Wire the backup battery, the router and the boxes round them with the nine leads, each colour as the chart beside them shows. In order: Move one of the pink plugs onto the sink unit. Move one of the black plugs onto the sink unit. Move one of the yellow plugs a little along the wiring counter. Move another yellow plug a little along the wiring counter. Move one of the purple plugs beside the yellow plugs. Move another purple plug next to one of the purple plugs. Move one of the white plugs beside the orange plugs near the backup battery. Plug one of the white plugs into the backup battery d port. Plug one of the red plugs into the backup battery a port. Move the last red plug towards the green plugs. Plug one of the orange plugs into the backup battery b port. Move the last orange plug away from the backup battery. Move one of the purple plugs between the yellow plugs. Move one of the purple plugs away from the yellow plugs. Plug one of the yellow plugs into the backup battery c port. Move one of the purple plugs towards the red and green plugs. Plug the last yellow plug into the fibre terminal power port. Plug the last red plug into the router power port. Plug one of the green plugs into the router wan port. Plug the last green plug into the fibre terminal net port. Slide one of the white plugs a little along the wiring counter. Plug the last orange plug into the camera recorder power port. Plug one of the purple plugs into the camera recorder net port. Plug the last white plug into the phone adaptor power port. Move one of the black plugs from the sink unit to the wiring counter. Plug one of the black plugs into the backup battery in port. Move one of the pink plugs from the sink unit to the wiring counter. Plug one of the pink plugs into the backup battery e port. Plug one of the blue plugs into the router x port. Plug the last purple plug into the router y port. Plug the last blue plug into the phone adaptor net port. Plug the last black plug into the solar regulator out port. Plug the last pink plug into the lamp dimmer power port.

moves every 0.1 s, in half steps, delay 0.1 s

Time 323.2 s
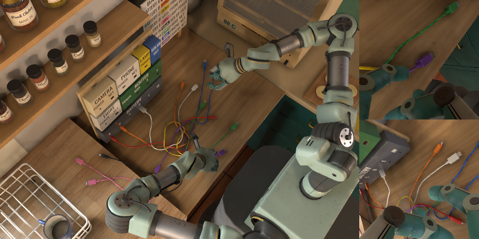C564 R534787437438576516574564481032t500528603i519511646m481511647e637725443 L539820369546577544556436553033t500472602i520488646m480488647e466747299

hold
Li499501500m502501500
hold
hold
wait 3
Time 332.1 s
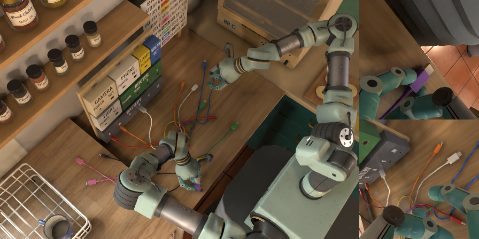C564 R534787437438576516574564481032t500528602i519511646m481511647e637725443 L523830342537585462558447438021t500471600i511494645m487494645e472741313

Lm493496499
Li507496499m493496499
Lt500500499i509495500m492496500
Lt500501498i505497502m497498502
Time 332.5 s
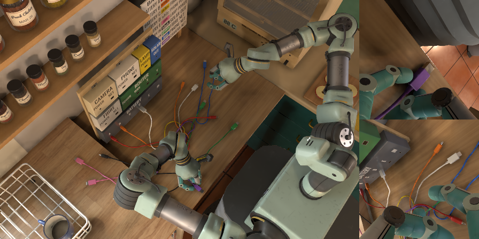C564 R534787437438576516574564481032t500528602i519511646m481511647e637725443 L523830342537585462558447438030t500472602i517491644m481490644e472741313

Li502498502m500499502
Li500499503m503500503
Li498499503m505500502
Li497499503m506499502
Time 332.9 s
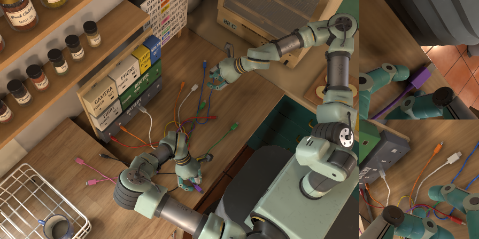C564 R534787437438576516574564481032t500528603i519511646m481511647e637725443 L523830342536585462558447438032t500472600i520489646m480490646e472741313

Lt500499502i498498503m505498502
Li500496502m502496501
Li503494500m497495500
hold
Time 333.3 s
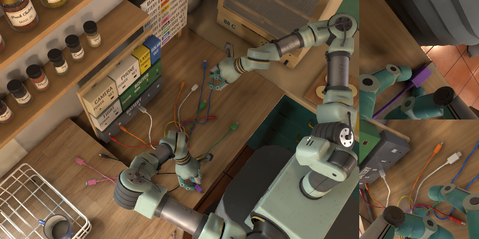C564 R534787437438576516574564481032t500528602i519511646m481511647e637725443 L523829342537585462558447438029t500472602i518491648m484490648e472741313

hold
Li502499500m495499500
Li504498500m492499500
Li505497500m489499500
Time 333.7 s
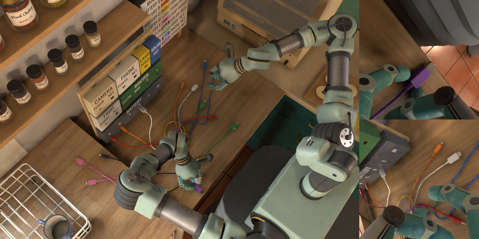C564 R534787437438576516574564481032t500528603i519511646m481511647e637725443 L523830342537585462558447438031t500471602i519490646m483489646e472741313

L500496497i506496500m489499501
L500486497i506495501m491498502
L500472500i504495503m497497503
L500454503500496500500i500498502m505498501
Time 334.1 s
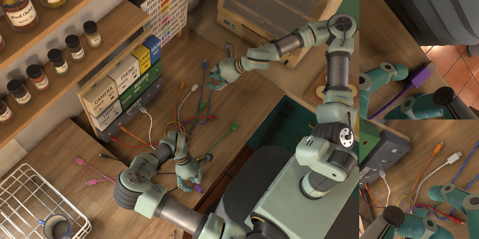C564 R534787437438577516574564481032t500528602i519511646m481511647e637725443 L523829342537585462558447438042t500471602i524486646m471488647e472740313

L499444511499488498500i496502501m508500500
L499448517499482498500i495504499m508502499
L497466513
hold
